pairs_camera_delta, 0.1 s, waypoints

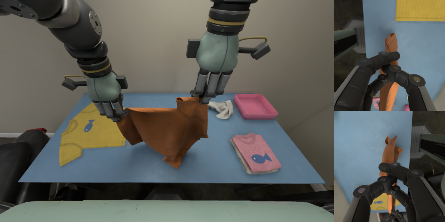R 96 -46 306, -1 66 75, 0 75 -66, 0, tips 0 5 139, 23 -8 140, 0 17 150, -23 -9 140. L -154 5 364, 0 66 75, 0 -75 66, 0, tips 0 -5 140, 23 8 140, 0 -17 150, -23 7 141. Base. Head 0 49. Camera 603, 0 -66 -75

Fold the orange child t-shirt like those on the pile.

R: position x=+0 y=-8 z=+38 rotation rx=-0.2 ry=+0.6 rz=+0.1 thumb thumb_x=+0 thumb_y=+13 thumb_z=-10 index index_x=+0 index_y=+0 index_z=+0 middle middle_x=+0 middle_y=-27 middle_z=-11 ring ring_x=+0 ring_y=+0 ring_z=+0 | L: position x=+0 y=-7 z=+37 rotation rx=+0.3 ry=+0.1 rz=-0.1 thumb thumb_x=+0 thumb_y=-14 thumb_z=-10 index index_x=+0 index_y=-1 index_z=+0 middle middle_x=+0 middle_y=+27 middle_z=-11 ring ring_x=+0 ring_y=+1 ring_z=-1 | base forward=+0 left=+0 turn_left=+0.0 | head pan=+0.2 tilt=+0.1
